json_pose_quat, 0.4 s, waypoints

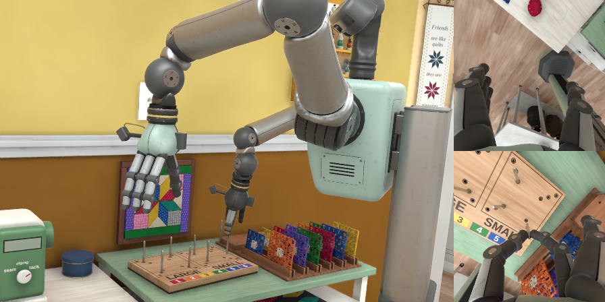R 479 -252 125, 19 -5 -98, 22 -97 10, 2, tips 0 -11 145, 23 88 140, 0 8 147, -23 94 136. L 341 445 383, 0 0 -100, 0 -100 0, 126, tips 0 76 145, 23 -74 147, 0 -74 147, -23 -74 147. Base. Camera -209 1370 635, 40 -91 -14, -91 -41 8
{"right": {"position": [0.479, -0.252, 0.125], "rotation": [0.038, 0.988, 0.117, 0.094], "gripper": 0.002, "thumb": [0.000, -0.011, 0.145], "index": [0.023, 0.088, 0.140], "middle": [0.000, 0.008, 0.147], "ring": [-0.023, 0.094, 0.136]}, "left": {"position": [0.341, 0.445, 0.383], "rotation": [0.001, 1.000, 0.000, -0.001], "gripper": 0.126, "thumb": [0.000, 0.076, 0.145], "index": [0.023, -0.074, 0.147], "middle": [0.000, -0.074, 0.147], "ring": [-0.023, -0.074, 0.147]}, "base": [0.000, 0.000, 0.000]}

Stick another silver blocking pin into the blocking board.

{"right": {"position": [0.479, -0.252, 0.122], "rotation": [0.038, 0.988, 0.119, 0.094], "gripper": 0.000, "thumb": [0.000, -0.007, 0.144], "index": [0.023, 0.088, 0.139], "middle": [0.000, 0.002, 0.144], "ring": [-0.023, 0.095, 0.136]}, "left": {"position": [0.341, 0.444, 0.383], "rotation": [0.000, 1.000, 0.000, 0.000]}}
